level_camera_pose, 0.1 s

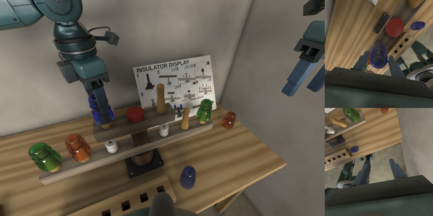R 298 159 257, 0 100 1, 97 0 24, 59. L -164 220 287, 0 100 2, 69 1 -73, 56. Base. Head 0 40. Camera 535, 0 64 76, 100 0 0
R574540314500600501597500524059 L459555322500600502569501427056 B500500500 E500500

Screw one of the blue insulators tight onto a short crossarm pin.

L459555322500600501570501429056 E501501
